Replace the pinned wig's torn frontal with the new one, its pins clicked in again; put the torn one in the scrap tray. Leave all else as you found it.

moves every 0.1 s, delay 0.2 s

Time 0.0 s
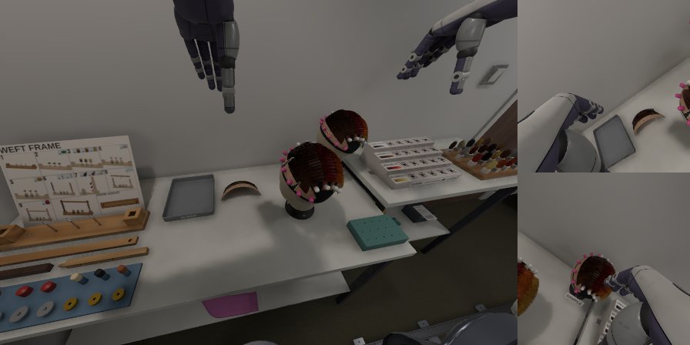C541 R586522348500600500482500598096t515488623i521606624m504606625r487607622l472604602e628528275 L486523329500600500518500402096t515512623i521394624m504394625r487393622l472396602e413496278 E490541

hold
E510501
E535505
E564509
E584511
E582511
E559508
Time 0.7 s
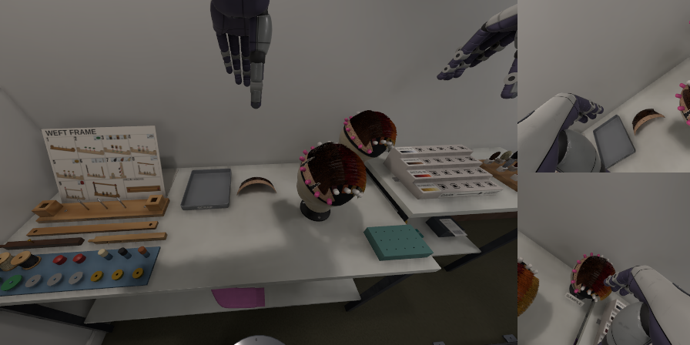C543 R608522328500600500503500600096t515488623i521606624m504606625r487607622l472604602e634527248 L507522330500600500497500400096t515512623i521394624m504394625r487393622l472396602e425496295 E502542

hold
hold
hold
hold
hold
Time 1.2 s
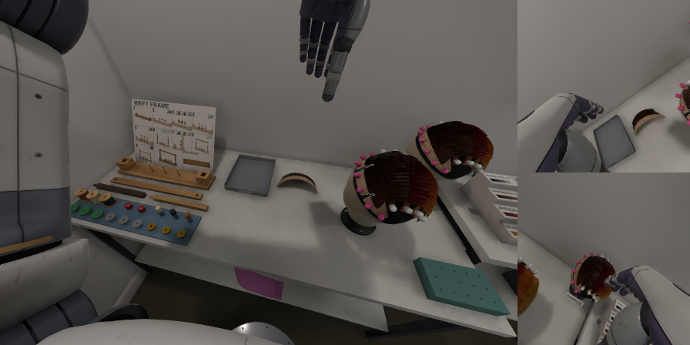C544 R626521304500600500523500597096t515488623i521606624m504606625r487607622l472604602e635527220 L527522326500600500477500403096t515512623i521394624m504394625r487393622l472396602e440495309 E513544

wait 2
R500498500 L500498500
R500495500e500495500 L500495500e500495500
R500490500e500490500 L500490500e500489500
R500485500e500485499 L500485500e500484500
R500481500e500481500 L500481500e500481500
R500477500e500477501 L500477500e500478500
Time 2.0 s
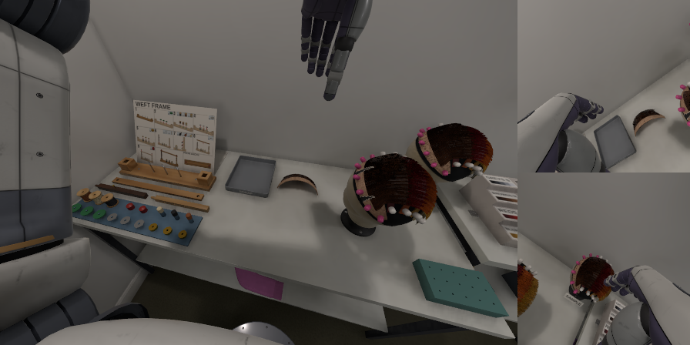C544 R626521304500600500523500597096t515488623i521606624m504606625r487607622l472604602e635527220 L527522326500600500477500403096t515512623i521394624m504394625r487393622l472396602e440495309 E513544

R500472500e499474501 L500473500e501475499
R500472500e499474501 L500472500e501475499
R500475500e500476501 L500474499e501476500
R500476500e500476500 L500475500e500476500
R500476500e500476500 L500476500e500476500
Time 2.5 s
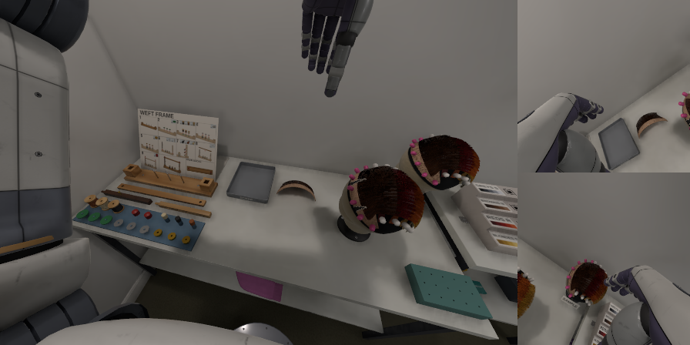C544 R626519304500600500523500597096t515488623i521606624m504606625r487607622l472604602e635526221 L527520326500600500477500403096t515512623i521394624m504394625r487393622l472396602e441495309 E513544

R500476500e500476500 L500477500e500477500
R499478500e500477500 L500478500e500478500
R500479500e500478499 L500479500e500478500
R500478500e500478500 L500478500e500478500
R500477500e500478500 L500477500e500477500
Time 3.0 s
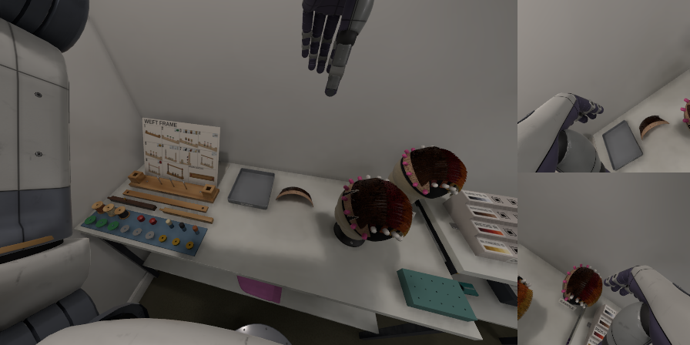C544 R626520304500600500523500597096t515488623i521606624m504606625r487607622l472604602e635526220 L527520326500600500477500403096t515512623i521394624m504394625r487393622l472396602e441495309 E513544

R500477500e500478500 L500477500e500477500
R500477500e500477500 L500477500e500477500
R500477500e500477500 L500478500e500477500
R500478500e500477500 L500478500e500477501
R500477500e500477500 L500477500e500477500
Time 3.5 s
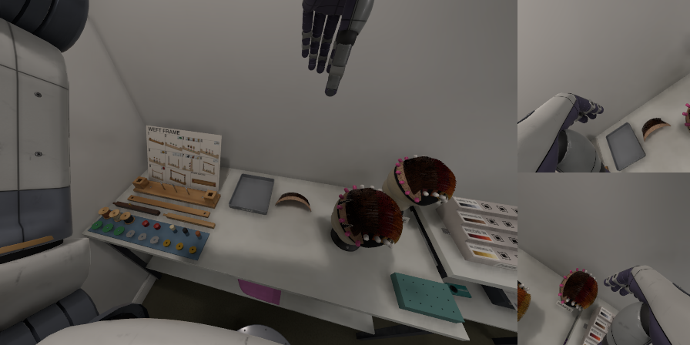C544 R626519304500600500523500597096t515488623i521606624m504606625r487607622l472604602e635526221 L527520326500600500477500403096t515512623i521394624m504394625r487393622l472396602e441495309 E513544

R500478500e500478500 L500478500e499478500
R500477500e500477500 L500477500e500477500
R500477500e500477500 L500477500e500477500
R500477500e500477500 L500476500e500477500
R500478500e500478500 L500478500e500478500
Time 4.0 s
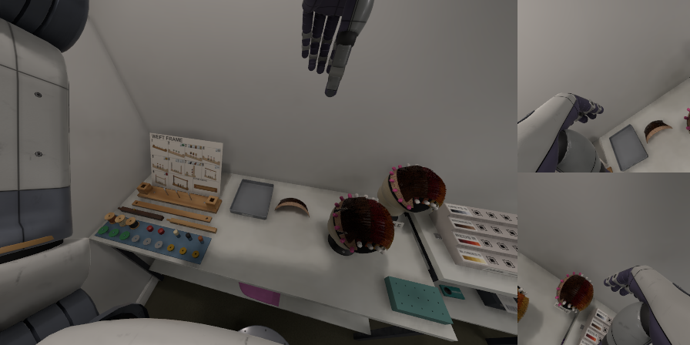C544 R626519304500600500523500597096t515488623i521606624m504606625r487607622l472604602e635526221 L527520326500600500477500403096t515512623i521394624m504394625r487393622l472396602e441495309 E513544

R500478500e500478500 L500478500e500478500
R500478500e500478500 L500479500e500478500
R500479500e500478499 L500478500e499478500
R500478500e500478500 L500478500e500478500
R500478500e500478500 L500478500e500478500
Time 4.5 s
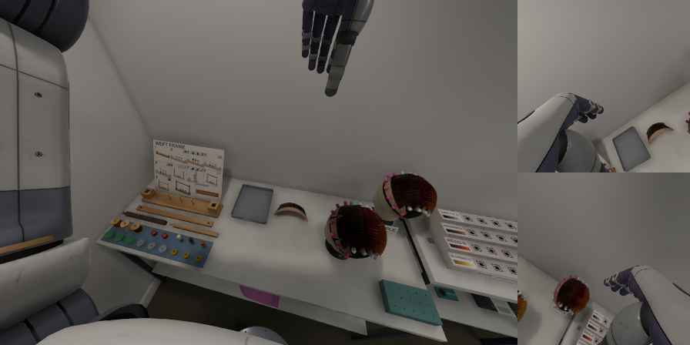C544 R626519304500600500523500597096t515488623i521606624m504606625r487607622l472604602e635527221 L527520326500600500477500403096t515512623i521394624m504394625r487393622l472396602e441496309 E513544

R500479500e500479500 L500479500e499478501
R500483500e501481498 L500483500e499479502
R500487500e501485498 L500488500e498483502
R500492500e501491499 L500492500e499489501
Re500497500
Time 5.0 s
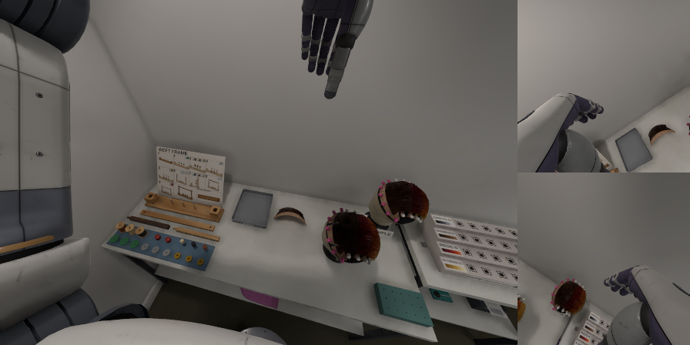C544 R626521304500600500523500597096t515488623i521606624m504606625r487607622l472604602e635527220 L527522326500600500477500403096t515512623i521394624m504394625r487393622l472396602e441495309 E513544

hold
hold
hold
hold
B500499500
B500494498
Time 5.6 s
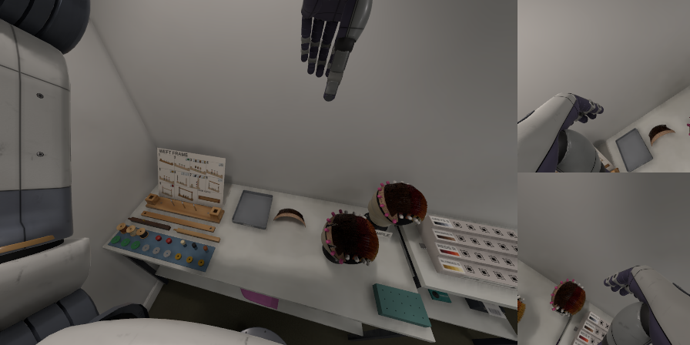C544 R626521304500600500523500597096t515488623i521606624m504606625r487607622l472604602e635527220 L527522326500600500477500403096t515512623i521394624m504394625r487393622l472396602e440495309 E513544

B500486496
B500476493
L506500499 B500467491
B500459488
B501452486
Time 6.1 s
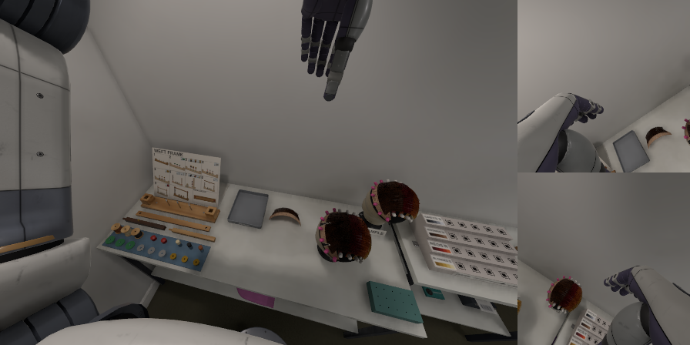C544 R626521304500600500523500597096t515488623i521606624m504606625r487607622l472604602e637527220 L527522326501600500477500403096t515512623i521394624m504394625r487393622l472396602e442495309 E513544

B502446484
B502440483
B503436482
B505432480
B506430479
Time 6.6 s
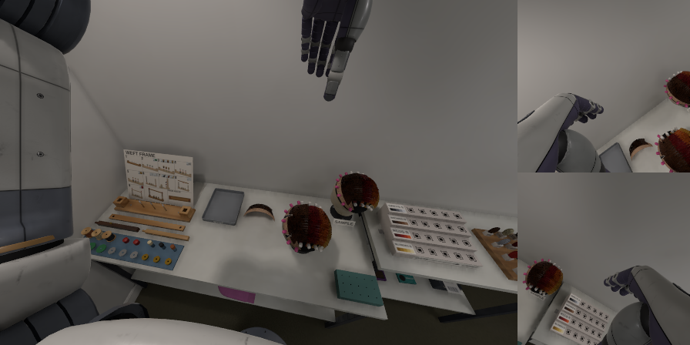C544 R626521304500600500523500597096t515488623i521606624m504606625r487607622l472604602e636527220 L527522326500600500477500403096t515512623i521394624m504394625r487393622l472396602e441495309 E513544

B506429479
B507429480
B509432480
B510434481
B510438482
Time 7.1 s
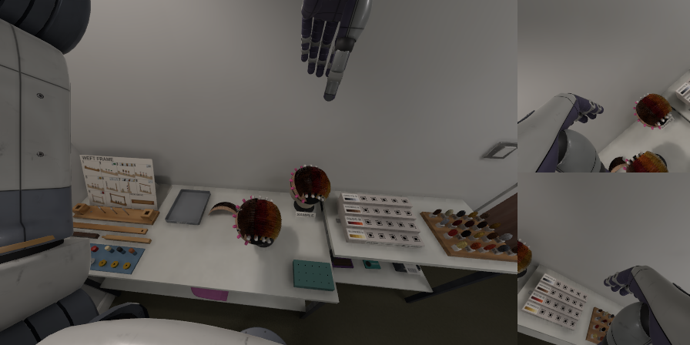C544 R626521304500600500523500597096t515488623i521606624m504606625r487607622l472604602e635527220 L527522326500600500477500403096t515512623i521394624m504394625r487393622l472396602e440495310 E513544

B509443483
B509449484
B509456487
B508464490
B506472492
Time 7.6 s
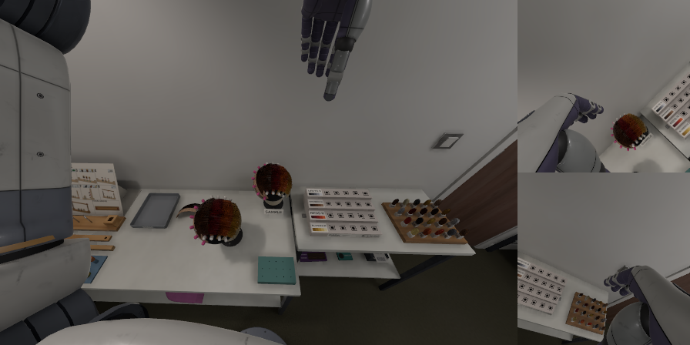C544 R626521304499600500523500597096t515488623i521606624m504606625r487607622l472604602e634527220 L527522326500600500477500403096t515512623i521394624m504394625r487393622l472396602e439495309 E513544

B504480494
B503489496
hold
hold
hold
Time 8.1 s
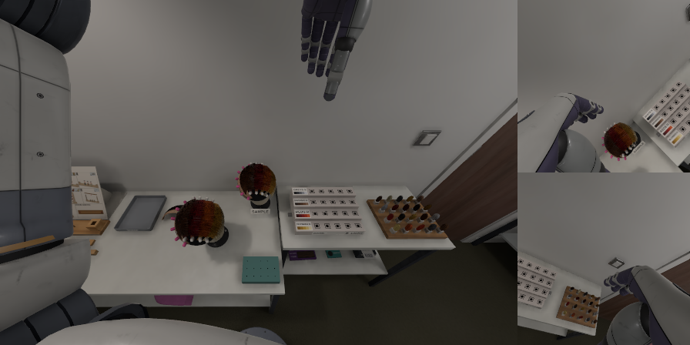C544 R626521304500600500523500597096t515488623i521606624m504606625r487607622l472604602e634527220 L527522326500600500477500403096t515512623i521394624m504394625r487393622l472396602e440495309 E513544

hold
hold
hold
hold
hold
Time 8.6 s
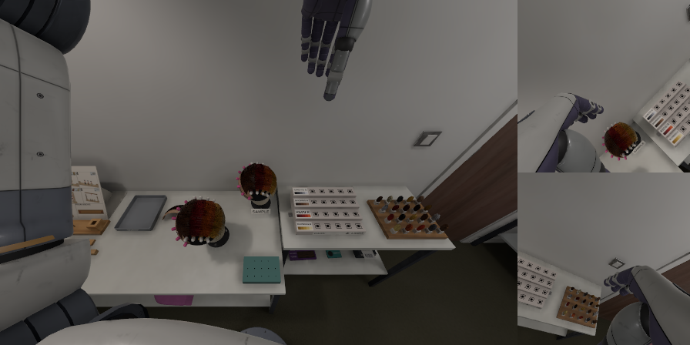C544 R626521304500600500523500597096t515488623i521606624m504606625r487607622l472604602e635527220 L527522326500600500477500403096t515512623i521394624m504394625r487393622l472396602e440495309 E513544

hold
hold
hold
hold
Li498500500m500512501r500507501l500501501
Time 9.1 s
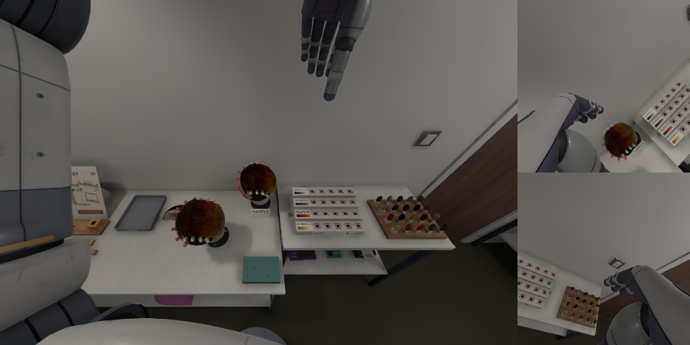C544 R626521304500600500523500597096t515488623i521606624m504606625r487607622l472604602e635527220 L527522326500600500477500403096t515512623i521394624m504394625r487393622l472396602e441495309 E513544

Li496500500m500543488r500533498l502518507
Li495500500m501558464r502561474l505549500
Lm502544455r502555453l507562474
Li498500500m502520466r504530452l505543454
Lm501505485r502507473
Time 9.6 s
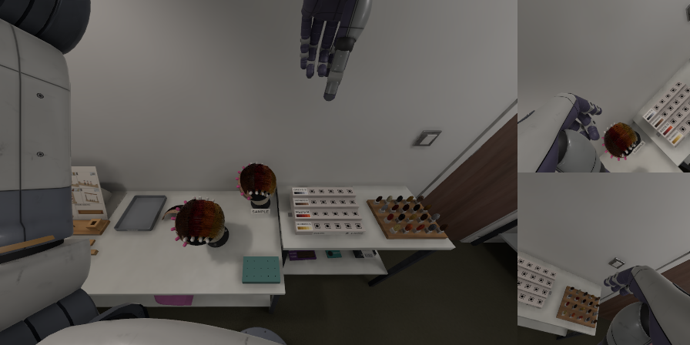C544 R626521304500600500523500597096t515488623i521606624m504606625r487607622l472604602e635527220 L527522326500600500477500403074t515512623i516395624m505452593r489453597l475446602e441495309 E513544

Lm500502493r500501492l501500480
Lm500500495r500500494
L500499502499500500500t500490501i500510501l500500496
L498496506497500499500t500488501i500511501l500500498
L495498512494500497500t500486501i500514501
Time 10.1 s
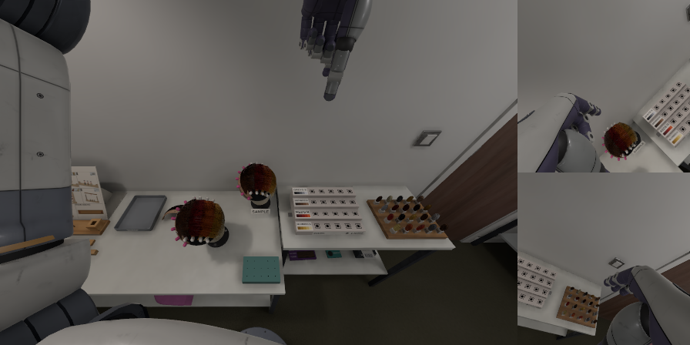C544 R626521304500600500523500597096t515488623i521606624m504606625r487607622l472604602e635527220 L527521327500600500477500403068t515510624i515397625m506456575r490460567l479461560e440495309 E513544

L491506519490499496500t500488500i500513500
L486519526486499495500t500487500i500513500
L481532533483499494500t500487500i500512500
L477540537482499493500t500488500i500512500
L474545537482498493500t500490500i500512500e470539519
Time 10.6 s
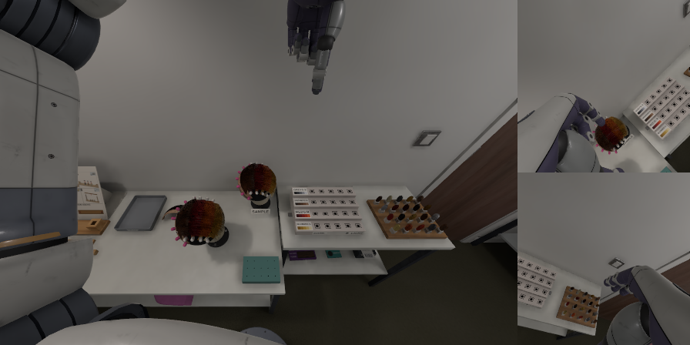C544 R626521304500600500523500597096t515488623i521606624m504606625r487607622l472604602e635527220 L522527336507598482477484404036t515489624i516419625m506456574r490460566l479461559e435504316 E513544

L472546534483498494500t500491500i500512500
L471547531484499494500t500491500i500505500
L471547529485499494500t500496500i500504500
L469547528485499494500t501492498i501510498m500500499l500500499
L468547528486499495500t500498500i500502500m500500501l501500500
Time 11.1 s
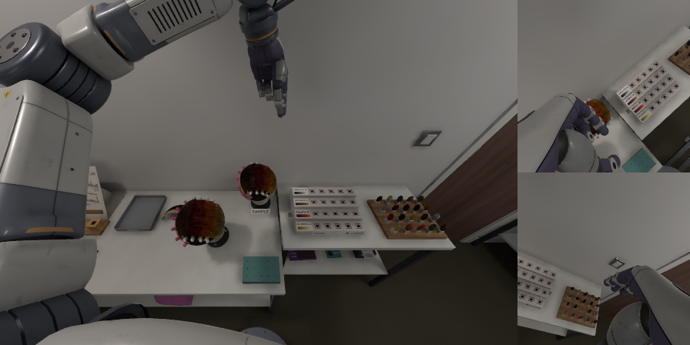C544 R626521304500600500523500597096t515488623i521606624m504606625r487607622l472604602e635527220 L510549351517588455476460412016t515475625i516432625m506456574r490460566l479461559e421523324 E513544

L467547526487499495500t500491498i500508498m500500499r500500499e478532501
L466547524487499495500t499500501i499496501m500500501r500499500l500500501e479531499
L465547522488499496500e482528498
L464547521488499496500
L463546520489499496500
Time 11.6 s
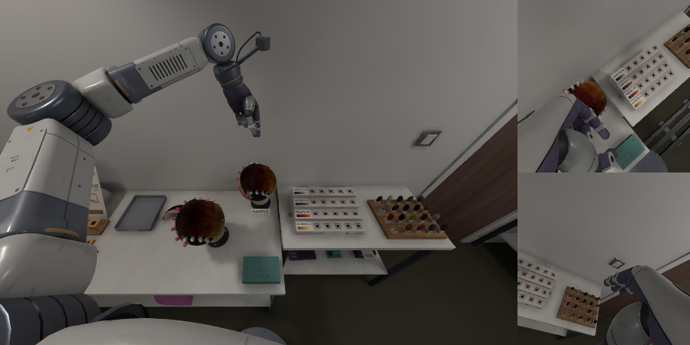C544 R626521304500600500523500597096t515488623i521606624m504606625r487607622l472604602e635527220 L494571362525573437473443423009t515470624i516436625m506456575r490460566l479461560e410540324 E513544

L462546518489499496500t500501500
L461546517491499496500
L461545516492499497500
L460544514492499497500
L459543512493500498500e497519497
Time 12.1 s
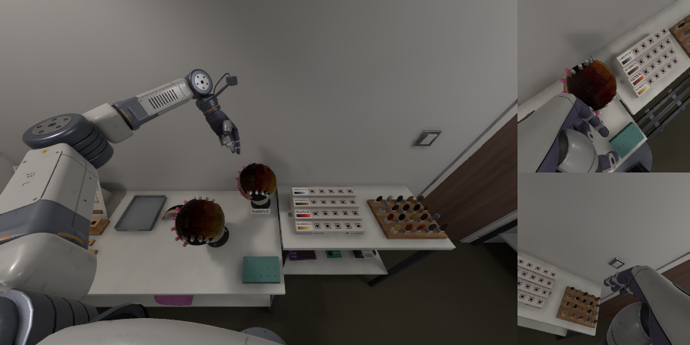C544 R626521304500600500523500597096t515488623i521606624m504606625r487607622l472604602e635527220 L477591370530561427470433432012t515472624i515435625m506456575r490459566l478461560e406551323 E513544

L458544511495500499500e497518496
L457543509e496516496
L457543507e496517496
L456542505e495516494
L456541502e496517495
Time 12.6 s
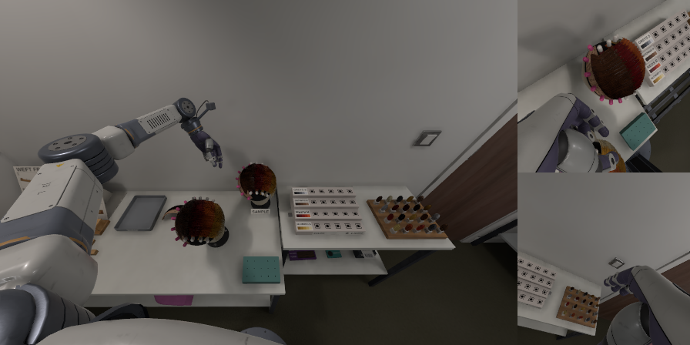C544 R626521304500600500523500597096t515488623i521606624m504606625r487607622l472604602e635527220 L455614376532553422469428438012t515472624i515435625m506456575r490459566l478461560e403563322 E513544

L456541500e497516495
L459538497500500500500e498515496
L463536494
L469531491
L477526488
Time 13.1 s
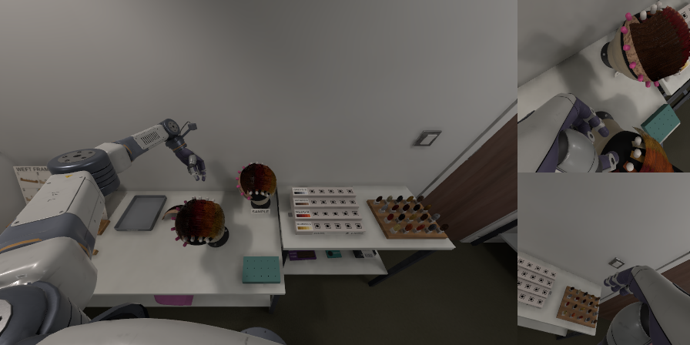C544 R626521304500600500523500597096t515488623i521606624m504606625r487607622l472604602e635527220 L435633375532553422469428438012t515472624i515435625m506456575r490459566l478461560e402571320 E513544

L488521484
L496514485
L500507491
hold
hold
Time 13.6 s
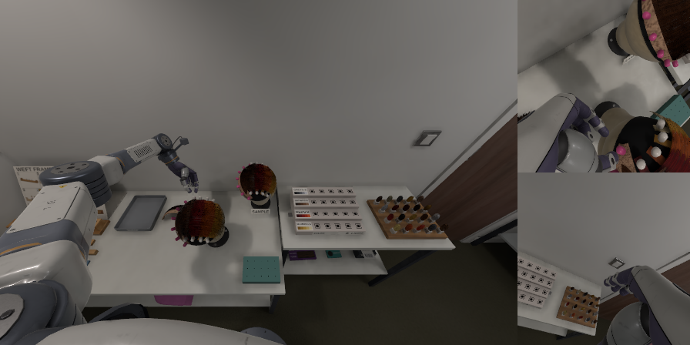C544 R626521304500600500523500597096t515488623i521606624m504606625r487607622l472604602e635527220 L429642369532553422469428438012t515472624i515435625m506456575r490459566l478461560e397574315 E513544

hold
L502502496
L503504492
L503505489
L504505488
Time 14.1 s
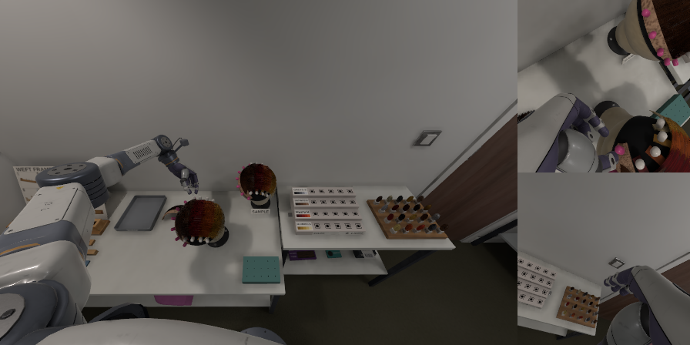C544 R626521304500600500523500597096t515488623i521606624m504606625r487607622l472604602e635527220 L429643368532553422469428438012t515472624i515435625m506456575r490459566l478461560e395574314 E513544

L504505488
L504505489
hold
L501502497
hold
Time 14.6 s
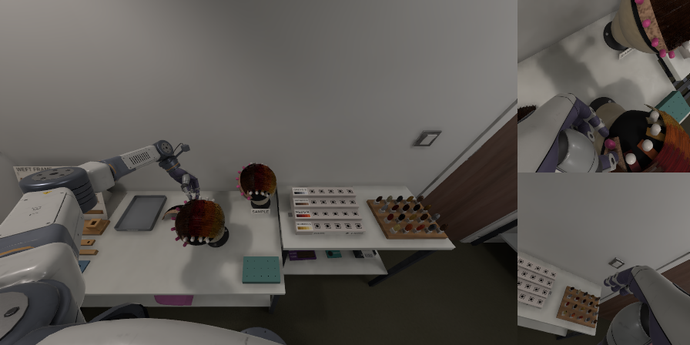C544 R626521304500600500523500597096t515488623i521606624m504606625r487607622l472604602e635527220 L431645363532553422469428438011t515472624i515435625m506456575r490459566l478461560e391574311 E513544

hold
L501502498t500495500i500505500
L501503497
Li500506500
Lt501494500i501506500
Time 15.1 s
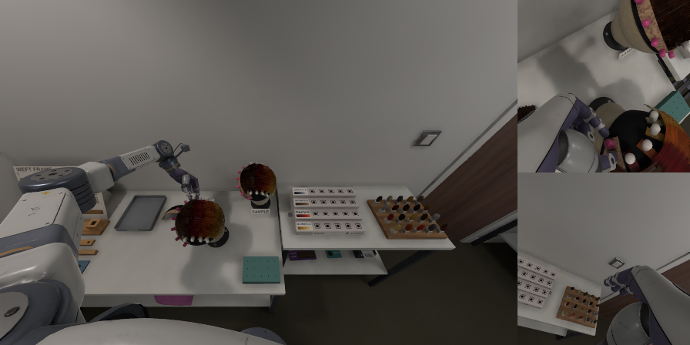C544 R626521304500600500523500597096t515488623i521606624m504606625r487607622l472604602e635527220 L431645363532553422469428438009t514471625i515438626m506456575r490459566l478461560e391574311 E513544

Lt501493500i501506500
Lt501492499i500501499
L502504496t501490499i500500499
Lt500492499
Lt500492499
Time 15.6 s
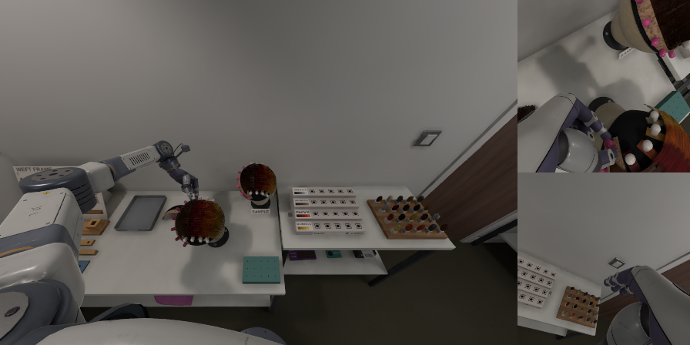C544 R626521304500600500523500597096t515488623i521606624m504606625r487607622l472604602e635527220 L431645363532553421469428438003t515467625i516441625m506456575r490459566l478461560e391574311 E513544

Lt501492497i501505498m500500499
L501503498t502481493i503517494m500500497r500500498l500500498
L501502499t504470487i505527488r500500497l501500497
L500501501t504467485i505528486m500500497
L499499503i505528486m500500497r500500497l501499497
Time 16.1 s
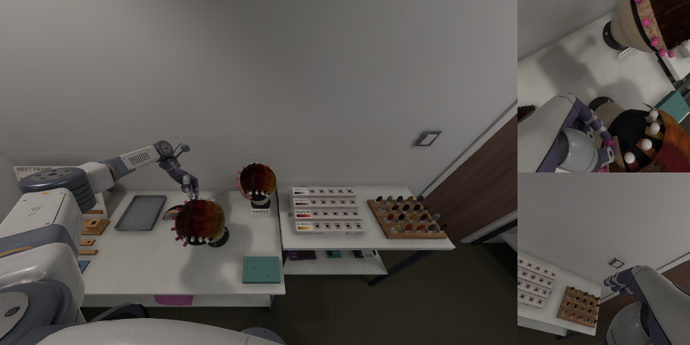C544 R626521304500600500523500597096t515488623i521606624m504606625r487607622l472604602e635527220 L431645363532553421469428439000t515464625i516443625m506456573r490459564l479461558e391574311 E513544

L498498505m500500497r500500497
L498497507m500500497l500500498
L497496509m500500497r500500497l500500498
L496495510
L496495510m500500497r500499497l500499498
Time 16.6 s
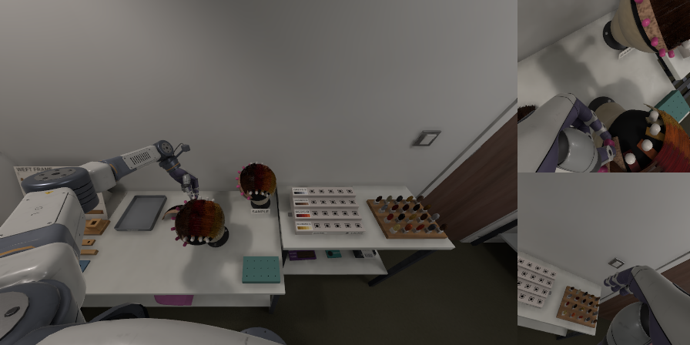C544 R626521304500600500523500597096t515488623i521606624m504606625r487607622l472604602e635527221 L430645364532553421469427439000t514464625i516443625m506456568r490460560l479460555e392575312 E513544

L497495509
Lt505469485m500500497r500499498l500499498
hold
hold
Lm500499498r499499499l500499499
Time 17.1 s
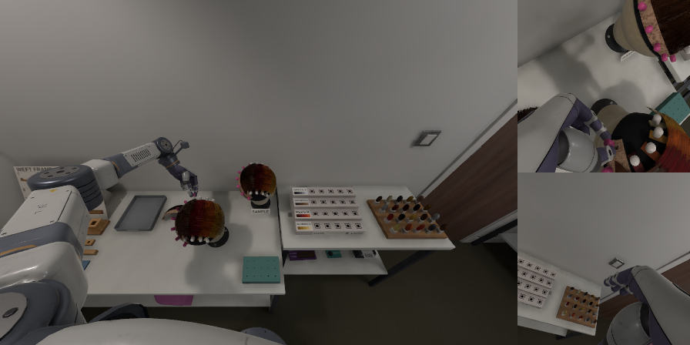C544 R626521304500600500523500597096t515488623i521606624m504606625r487607622l472604602e635527220 L430643366532553421469428438000t514463624i516443625m506456565r490459557l478459552e394574313 E513544

hold
L499499503t504474489i504524489
L498498505t504478491i503521491r500499499
L497496507t504480492i503518492
L497494509t504483494i499517493
L500492511501501500500t509486495
